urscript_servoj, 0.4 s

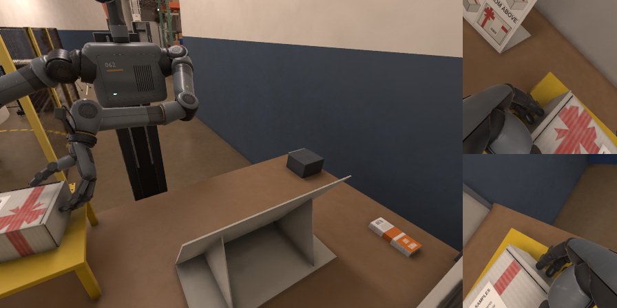R joints -18 68 19 107 78 -55 96, 537 -502 217, 53 70 -47, 39 -70 -60, 76, tips 17 -1 123, 28 92 125, 6 92 124, -17 94 121. L joints 61 0 -64 79 22 -70 160, 576 -285 216, 25 -85 -47, -61 -51 60, 73, tips 17 0 124, 28 -91 126, 6 -89 124, -17 -93 121. Torso joints 674. Base. Camera 1132 -127 563, -74 46 -50, 52 86 2
servoj([-0.3181, 1.1866, 0.3403, 1.8655, 1.3633, -0.9558, 1.6802]) # right
rq_move(54) # right
set_thumb([0.017, -0.001, 0.123]) # right
set_index([0.028, 0.092, 0.125]) # right
set_middle([0.006, 0.092, 0.124]) # right
set_ring([-0.017, 0.094, 0.121]) # right
servoj([1.0616, 0.0022, -1.1220, 1.3814, 0.3876, -1.2176, 2.7951]) # left
rq_move(61) # left
set_thumb([0.017, 0.000, 0.124]) # left
set_index([0.028, -0.091, 0.126]) # left
set_middle([0.006, -0.089, 0.124]) # left
set_ring([-0.017, -0.093, 0.121]) # left
set_torso([0.674])
set_base([0.000, 0.000, 0.0000])

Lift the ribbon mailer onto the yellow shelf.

servoj([-0.3588, 1.1686, 0.4460, 1.8259, 1.4767, -1.0139, 1.5625]) # right
rq_move(1) # right
set_thumb([0.017, -0.013, 0.122]) # right
set_index([0.029, 0.106, 0.123]) # right
set_middle([0.006, 0.098, 0.127]) # right
set_ring([-0.018, 0.107, 0.121]) # right
servoj([0.9912, 0.0943, -1.0875, 1.5562, 0.3932, -1.2550, 2.7687]) # left
rq_move(0) # left
set_thumb([0.017, 0.013, 0.122]) # left
set_index([0.029, -0.106, 0.124]) # left
set_middle([0.006, -0.100, 0.127]) # left
set_ring([-0.018, -0.107, 0.121]) # left
set_base([0.000, 0.000, -0.0006])
